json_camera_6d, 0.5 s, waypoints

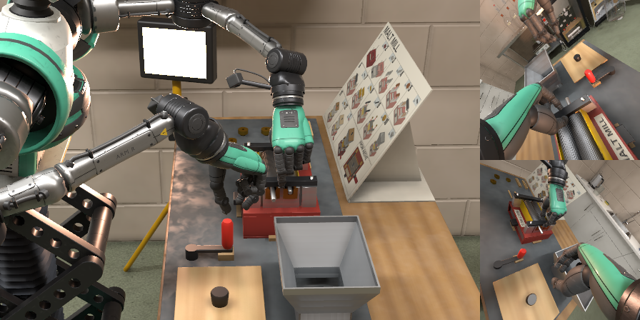R -9 71 1218, -1 87 49, 80 -29 52, 18, tips 15 31 124, 23 63 125, 6 64 125, -10 40 66, -21 39 60. L 80 34 1426, 1 87 50, -4 -50 87, 4, tips 16 -34 124, 16 -62 126, 7 -45 63, -10 -43 56, -22 -42 51. Base. Camera 858, 0 -87 -49
{"right": {"position": [-0.009, 0.071, 1.218], "rotation": [-0.596, -0.395, 0.700, 0.803, -0.287, 0.522], "gripper": 0.018, "thumb": [0.015, 0.031, 0.124], "index": [0.023, 0.063, 0.125], "middle": [0.006, 0.064, 0.125], "ring": [-0.010, 0.040, 0.066], "little": [-0.021, 0.039, 0.060]}, "left": {"position": [0.080, 0.034, 1.426], "rotation": [-0.999, 0.026, -0.035, -0.044, -0.496, 0.867], "gripper": 0.004, "thumb": [0.016, -0.034, 0.124], "index": [0.016, -0.062, 0.126], "middle": [0.007, -0.045, 0.063], "ring": [-0.010, -0.043, 0.056], "little": [-0.022, -0.042, 0.051]}, "base": [0.000, 0.000, 0.000]}

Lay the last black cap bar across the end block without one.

{"right": {"position": [-0.009, 0.071, 1.218], "rotation": [-0.596, -0.395, 0.700, 0.803, -0.287, 0.522], "gripper": 0.018, "thumb": [0.015, 0.031, 0.124], "index": [0.023, 0.063, 0.125], "middle": [0.006, 0.064, 0.125], "ring": [-0.010, 0.040, 0.066], "little": [-0.022, 0.039, 0.060]}, "left": {"position": [0.080, 0.034, 1.426], "rotation": [-0.999, 0.026, -0.036, -0.044, -0.496, 0.867], "gripper": 0.009, "thumb": [0.016, -0.030, 0.125], "index": [0.016, -0.064, 0.126], "middle": [0.007, -0.045, 0.062], "ring": [-0.011, -0.043, 0.055], "little": [-0.022, -0.042, 0.051]}, "base": [0.000, 0.000, 0.000]}
